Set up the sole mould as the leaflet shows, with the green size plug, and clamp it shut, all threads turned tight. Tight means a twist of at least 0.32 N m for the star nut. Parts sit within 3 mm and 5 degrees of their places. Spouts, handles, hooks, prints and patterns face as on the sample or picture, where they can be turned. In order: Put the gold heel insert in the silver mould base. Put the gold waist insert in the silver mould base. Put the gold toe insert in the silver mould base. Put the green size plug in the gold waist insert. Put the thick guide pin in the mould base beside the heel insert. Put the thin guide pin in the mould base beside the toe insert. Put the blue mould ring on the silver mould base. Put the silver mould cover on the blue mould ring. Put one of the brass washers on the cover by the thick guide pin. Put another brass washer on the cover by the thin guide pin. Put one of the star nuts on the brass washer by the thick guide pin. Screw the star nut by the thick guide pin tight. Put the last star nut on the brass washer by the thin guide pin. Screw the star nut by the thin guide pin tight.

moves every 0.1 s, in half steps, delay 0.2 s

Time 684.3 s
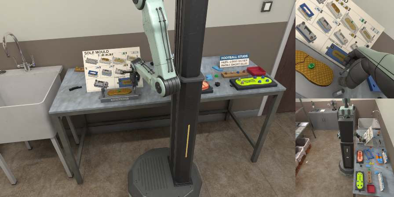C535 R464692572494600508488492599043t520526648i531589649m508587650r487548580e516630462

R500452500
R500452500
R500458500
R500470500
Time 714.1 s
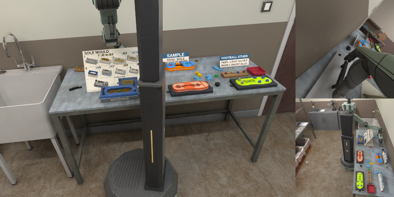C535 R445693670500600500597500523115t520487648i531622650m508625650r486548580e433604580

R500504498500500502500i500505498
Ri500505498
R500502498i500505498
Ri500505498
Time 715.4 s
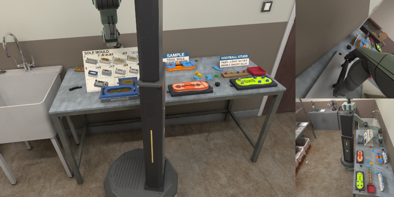C535 R445694670500600500597500523109t520494649i531624650m508620650r486549580e433605580

Rt502546500i499478504m500477499
Ri498479504r500500497
Rr500500497
Rr500500497
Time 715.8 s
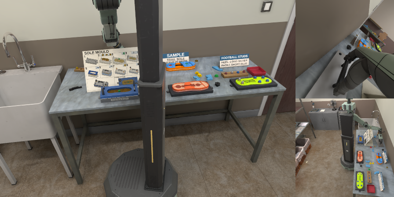C535 R445694670500600500597500523105t520496649i532621651m507618650r487549576e433605580

Rm501477499r500501497
Rr500501497
R502492500
R502484500r500501497
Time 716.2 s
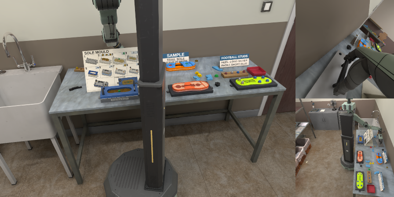C535 R445694670500600500597500523105t520496649i532621650m507618650r486549571e433605580

R506468502
R514456499
R530448496500500498500r500501498
R546448492500502496500
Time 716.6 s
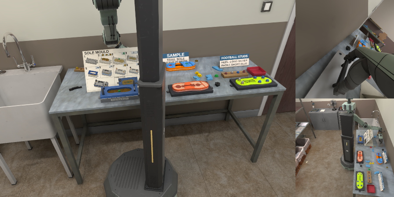C535 R447688670500600500597500523105t520496650i532622650m507618650r486550569e435609577

R560446491500502494500
R570446490498502494500
R578444490498504494500
R582442490498504494500
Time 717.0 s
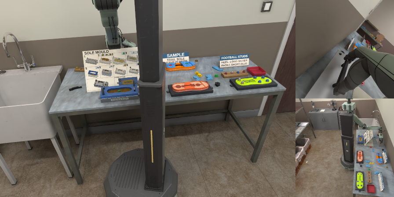C535 R459678668503600499598497522105t520496650i532622650m507618650r486551567e440614572

R581444488498502494500
R575448488498502494500
R566454491
R558458493500504496500
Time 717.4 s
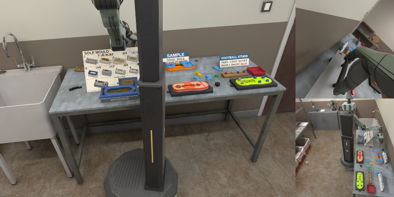C535 R477666665507600498598494520105t520496650i532622650m507618650r486551567e447616571

R548466494500504496500
R538472494500502496500
R526478495
R516484497498500498500
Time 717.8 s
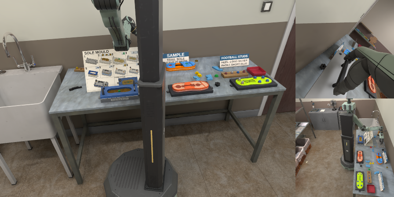C535 R488659664509600497598492518105t520496650i532622650m507618650r486551567e451616571

R508490498
R502494498500500498500
hold
Rt500543500i496479504m502477499
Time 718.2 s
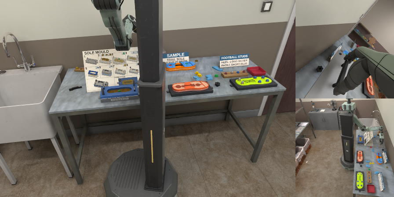C535 R490658664510599496598491518105t520496650i532622650m507618650r486551567e452616571

R500494500
hold
B500500504
B500500514
B500500529
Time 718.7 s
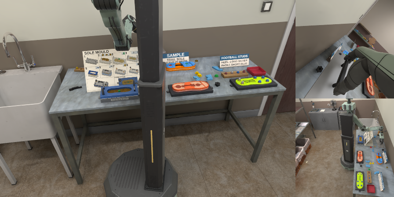C535 R490658664510599496598491518105t520496650i531622650m508618650r486551567e452616571

R496494498 B500500542
R494494498 B500500550
B500500552
B500500549
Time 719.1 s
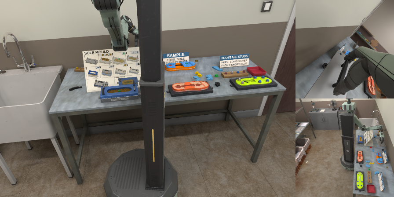C535 R474658665510599497596491527105t520496650i531622650m508618650r486551567e444616568

B500500541
B500500529
R502496498 B500500515
R504496499 B498500504
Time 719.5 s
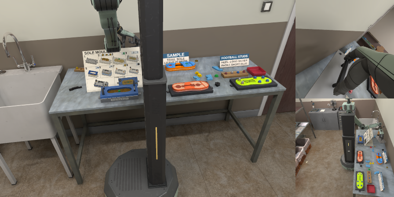C535 R451658664511599499591491540105t520496649i531622650m508618650r486551567e435616565

B492500499
B485500498
B478500499
B472500500
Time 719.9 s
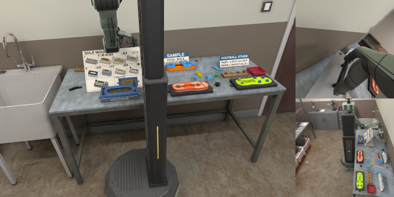C535 R451658664511599499590491542105t520496649i531622650m508618650r486551567e439616565

B465500500
B459500500
B454500500
B450500500
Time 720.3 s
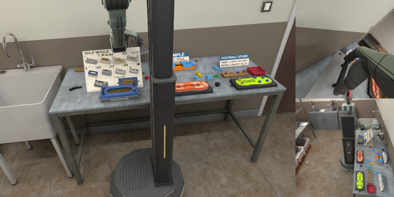C535 R465658666511599499590491542105t520496649i531622650m508618650r486551567e453616566

B446500500
B443500500
B440500500
B438500500
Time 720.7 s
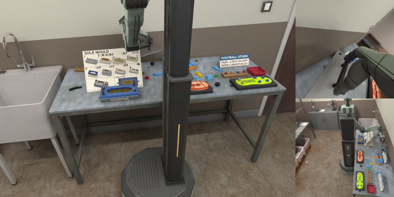C535 R487658668511599499590491542105t520496649i531622650m508618650r486551567e477616569

B437500500
B437500500
B437500500
B439500500
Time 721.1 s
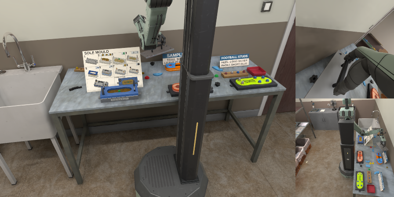C535 R515658671510599499590491542105t520496649i531622650m508618650r486551567e504616572

B441500500
B444500500
B448500500
B452500500
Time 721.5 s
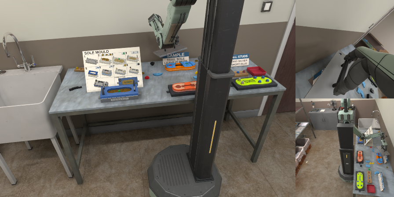C535 R542658674510599499590491542105t520496649i531622650m508618650r486551567e531616575

B457500500
B463500500
B469500500
B475500500
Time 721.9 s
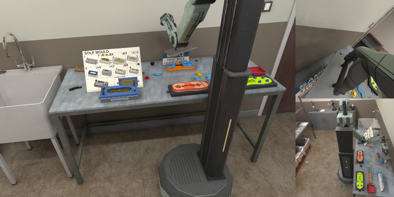C535 R562658676510599499590491542105t520496649i531622650m508618650r486551567e550616577

B482500500
B489500500
hold
B499500496
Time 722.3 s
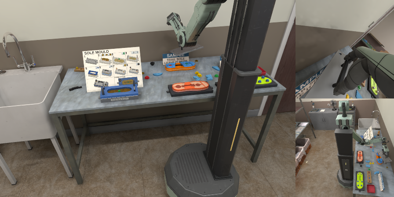C535 R572658677510599499590491542105t520496649i531622650m508618650r486551567e558616578

B500500489
B500500479
R506494499 B500500470
B500500463
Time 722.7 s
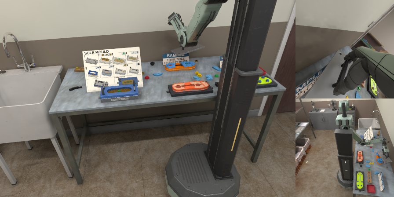C535 R575658678511599499591491540105t520496649i531622650m508618650r486551567e560616579

B500500457
B500500451
B500500445
R502496498 B500500441
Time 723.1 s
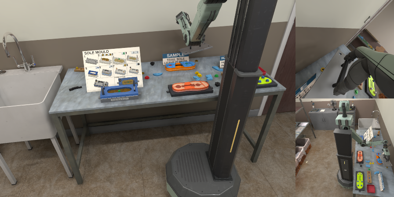C535 R596658678510599497595491528105t520496649i531622650m508618650r486551567e569616582

B500500438
B500500436
B500500434
B500500434
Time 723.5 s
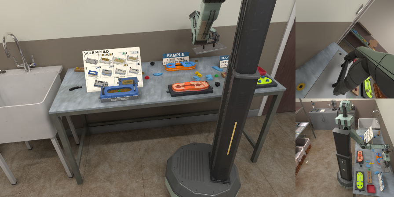C535 R626658675509599496599491510105t520496649i531622650m508618650r486551567e582616585

B500500436
R500494500 B500500439
B500500442
B500500446
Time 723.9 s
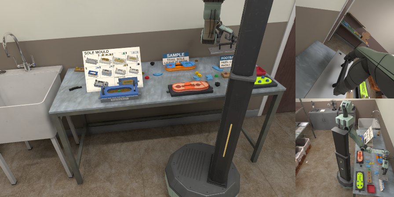C535 R657658665508599494599491490105t520496649i531622650m508618650r486551567e597616586

B500500451
B500500458
R497494499 B500500465
B500500472
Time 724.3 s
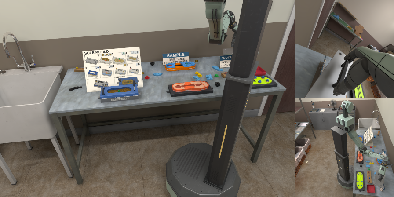C535 R681658653507599493596491475105t520496650i531622650m508618650r486551567e607616585

B500500480
R497496499 B500500489
R496496500
R496494500
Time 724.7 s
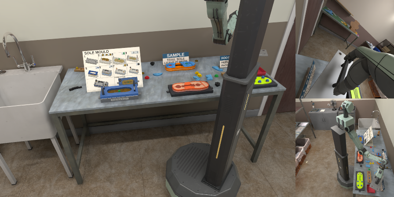C535 R691658646507599492594491467105t520496650i531622650m508618650r486551567e612616584

hold
hold
hold
R499484498
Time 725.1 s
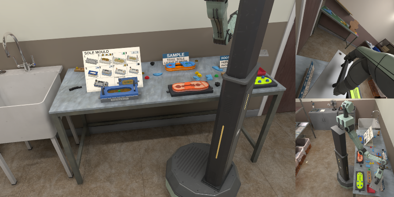C535 R691658646507599492594491467105t520496649i531622650m508618650r486551567e612616584

R496474498
R481472496500494500500
R462476489501486502500
R442482483499480503500
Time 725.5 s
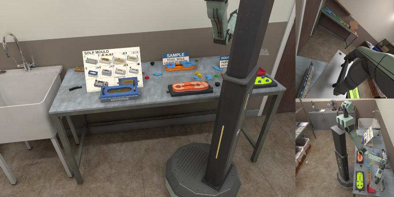C535 R689654645507599492595491469105t520496650i531622650m508618650r486551567e611617583

R425488479499476503500
R411494476498472504500t501543500i495478504m502477499
R403496474499468506500
R397498473499466506500
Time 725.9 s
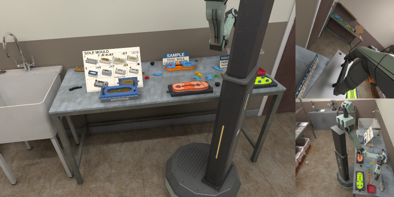C535 R673652641506600493599493487105t520496649i531622650m508618650r486551567e601626573

R395500472497464507500
R395500472497464507500
R395500472496464505500
R395502472496464505500
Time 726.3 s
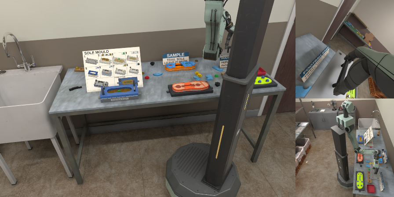C535 R651653635504600493599497514105t520496649i530622650m508618650r486551567e589634559

R395502472497464507500
R395502472495466508500
R394500471494466506500
R393502473496464505500
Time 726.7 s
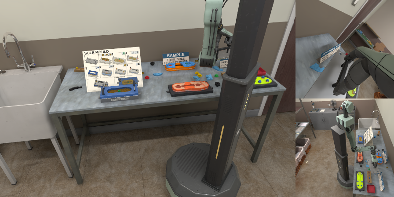C535 R628654629503600492592500540105t520496649i530622650m508618650r486551567e581639545

R393502473496464505500
R393502473494464506500
R393500473494464506500
R395500472495462503500
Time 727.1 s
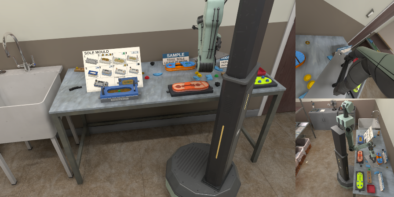C535 R604654623504599490578503563105t520496650i530622650m508619650r486551567e577640533

R395498472495462503500
R396496471496462505500
R401494471496462505500
R402492470498462504500
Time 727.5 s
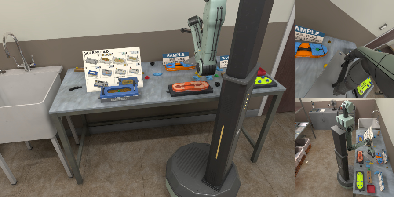C535 R581654617506599488556506582105t520496650i530622650m508619650r486551567e577640524

R405490470498464504500
R407488469498462504500
R409488468498462504500
R411486469498462504500
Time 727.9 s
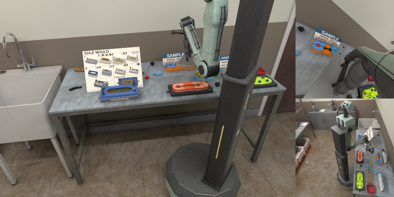C535 R561652610509599489531508595105t520496650i530622650m508619650r486551567e580640520

R414484469499462503500
R416482468500462504500
R417480467500462504500t500543500i497479504
R419478469500464504500
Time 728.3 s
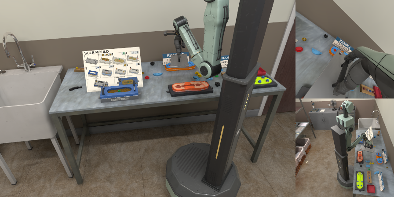C535 R542650603510599492502508600105t520496650i530622650m508619650r486551567e581640520

R419478469500464504500
R419480466498462504500
R420480468498462504500
R420480468500462504500
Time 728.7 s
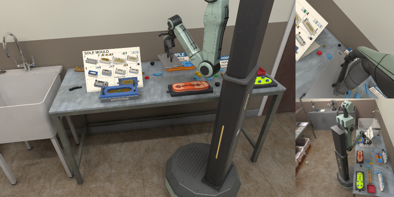C535 R525646596511599496474507596105t520496650i531622650m508619650r486551567e580640524

R420480468500462504500
R420478468498462504500
R420478468498462504500
R420480468499462506500
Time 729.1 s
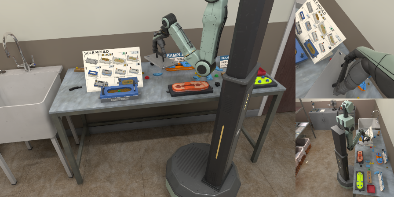C535 R508642589509600499448506585105t519496649i531622650m508619650r486551567e574640529

R420480468499462506500
R420478468498464504500
R420476468498464504500
R419478469498462504500
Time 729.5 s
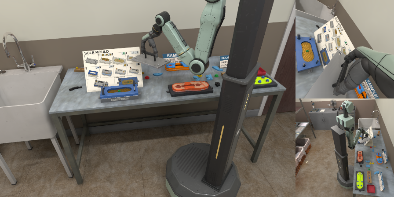C535 R491638582507600501426505567105t519496649i531622650m508619650r486551567e565639534

R419478469499462506500
R420478468499462506500
R422478467498462504500
R421480470498464504500
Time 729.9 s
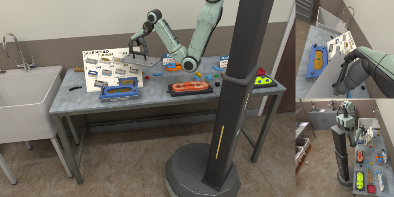C535 R473634575505600502410503543105t519496649i531622650m508619650r486551567e554637538

R420484468496464505500
R420492468495462503500
R420500471498462504500
R421516470498462504500
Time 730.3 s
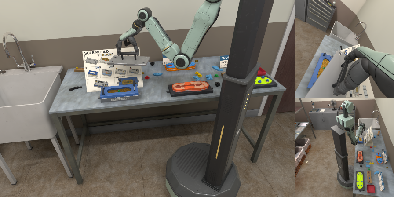C535 R456632567503600502401503515105t519496649i531622650m508619650r486551567e542633542

R427536471496466505500
R446564478498476504500
R468586487498486504500
R488590496497494502500
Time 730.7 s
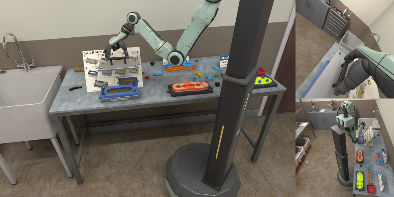C535 R441640562501600501400501491105t519496649i531622650m508619650r486551567e536631543

R498580501
R501566502
R500552500
R500536500
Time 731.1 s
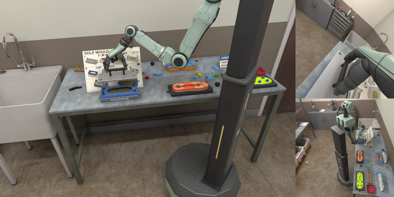C535 R439659561501600500401501488105t519496649i531622650m508619650r486551567e543633540

R500522500501500502500
R502510499
hold
hold
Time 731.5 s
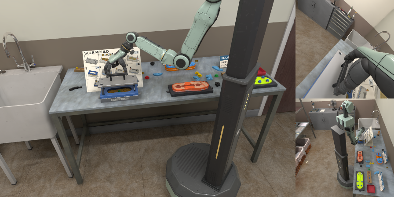C535 R439665561500600500401500488105t519496649i531622650m508619650r486551567e545634540

hold
hold
hold
R501492502
hold
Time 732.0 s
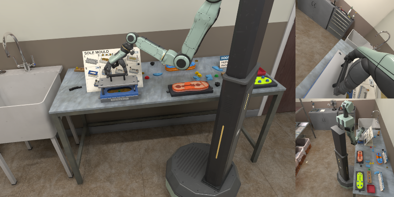C535 R439665561500600500401500488105t519496649i531622650m508619650r486551567e545634539

hold
hold
R501504497503500501500
R502512496506500501500
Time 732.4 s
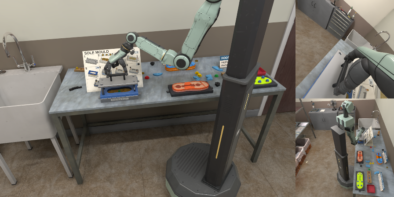C535 R439665561500600500401500488105t519496649i531622650m508619650r486551567e545634540

R502514496
R502512499
R500510500
R500510500
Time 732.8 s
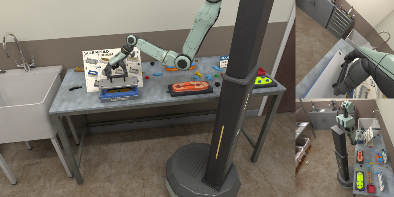C535 R439669561500600502401500488105t519496649i531622650m508619650r486551567e546635538

R500512500
R503516501
R503522501t502543500m502476499
R502524499
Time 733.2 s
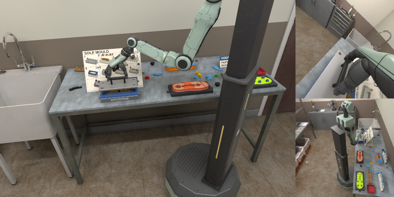C535 R439673561500600502401500488105t519496649i531622650m508619650r486551567e547635538

R502524499
R502520499
R500514500
R500508500
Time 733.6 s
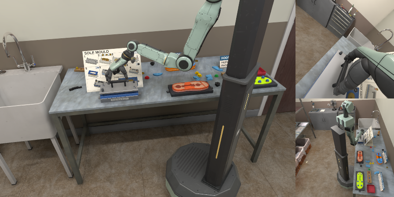C535 R439679561500600502401500488105t520496650i531622650m508619650r486551567e548636538

R500508500
R502508499
R502504499
Rt501540499i498479503m501486499
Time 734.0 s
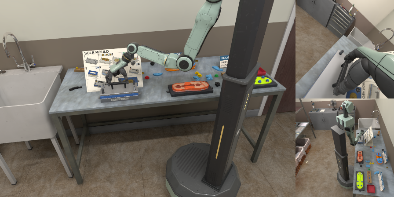C535 R439681561499600503401500488096t520501650i531619651m507612651r486551567e549636538

hold
hold
R500496500500500500500
hold
Rt502540496i497481501m502485498
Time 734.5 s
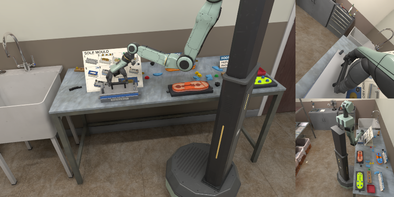C535 R440681561499600503401500488095t520501650i533619651m505611651r486551567e549636537

R496498500
R494502499t502538496i496486501m502486498
Rt501529499i496489501m502491499r500500502
Rt500507501i497501500m502504500r500499506
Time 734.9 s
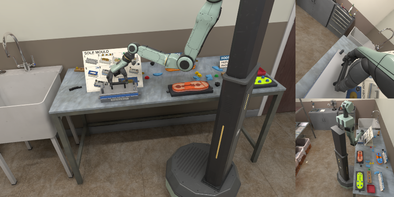C535 R440681561500600502401500488085t519505651i535611652m505607650r486551567e549636537

Rt500488499i497508499m502515500r500496509
Rt500484498i497509499m502517500r500497509
Rt501484496i497513497m503519499r500499507
R493500500t500492498i495513496m504520498
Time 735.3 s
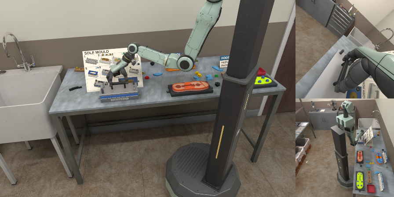C535 R440681561500600502401500488095t519498650i536614652m504610650r487548575e549636537

Rt500498500i494512496m504518498
Ri493512496m505516498
Ri493513496m506516497
Ri492513495
